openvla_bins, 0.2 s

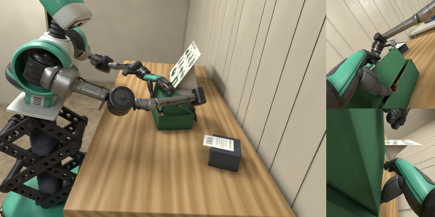R 144 10 1226, 17 66 73, -24 -69 68, 96, tips 16 -11 123, 21 105 125, 4 107 125, -12 107 122, -28 105 102. L -10 -59 1179, 36 93 -3, -70 29 65, 92, tips 16 4 124, 21 -103 125, 4 -104 125, -13 -104 122, -28 -102 104. Base. Camera 589, 9 -89 -44

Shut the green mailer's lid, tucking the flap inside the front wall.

128 128 128 128 128 128 255 128 128 128 128 128 128 128 128 128 128 128 128 128 128 128 130 129 132 137 128 142 246 128 127 128 128 128 128 128 128 128 128 128 128 128 128 128 128 128 128
